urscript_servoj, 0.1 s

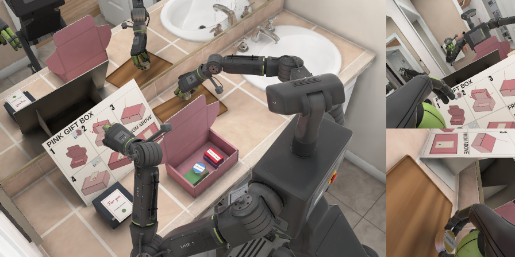R joints 69 42 -73 72 81 -43 -45, 656 -235 68, 38 -17 -91, 48 88 3, 33, tips 15 22 124, 24 71 125, 6 69 125, -10 40 61, -21 40 55. L joints 54 43 -16 124 43 -92 38, 521 238 341, 46 -15 -87, -88 1 -47, 50, tips 15 -15 124, 23 -79 125, 6 -79 125, -10 -40 66, -21 -39 60. Torso joints 405. Base. Camera -195 682 1356, 42 -47 -77, -79 -61 -6
servoj([1.2078, 0.7398, -1.2809, 1.2543, 1.4151, -0.7447, -0.7809]) # right
rq_move(168) # right
set_thumb([0.015, 0.022, 0.124]) # right
set_index([0.024, 0.071, 0.125]) # right
set_middle([0.006, 0.069, 0.125]) # right
set_ring([-0.010, 0.040, 0.061]) # right
set_little([-0.021, 0.040, 0.055]) # right
servoj([0.9441, 0.7538, -0.2721, 2.1638, 0.7418, -1.5982, 0.6690]) # left
rq_move(123) # left
set_thumb([0.015, -0.015, 0.124]) # left
set_index([0.023, -0.079, 0.125]) # left
set_middle([0.006, -0.079, 0.125]) # left
set_ring([-0.010, -0.040, 0.066]) # left
set_little([-0.021, -0.039, 0.060]) # left
set_torso([0.405])
set_base([0.000, 0.000, 0.0000])

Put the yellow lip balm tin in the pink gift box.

servoj([1.1908, 0.8954, -1.2458, 1.4619, 1.5396, -0.8034, -0.9112]) # right
rq_move(207) # right
set_thumb([0.016, 0.038, 0.121]) # right
set_index([0.023, 0.063, 0.123]) # right
set_middle([0.006, 0.062, 0.123]) # right
set_ring([-0.010, 0.040, 0.059]) # right
set_little([-0.021, 0.040, 0.053]) # right
servoj([0.9453, 0.7535, -0.2733, 2.1621, 0.7414, -1.5988, 0.6683]) # left
rq_move(122) # left
set_thumb([0.015, -0.014, 0.124]) # left
set_middle([0.006, -0.080, 0.125]) # left
set_base([0.000, 0.000, -0.0001])
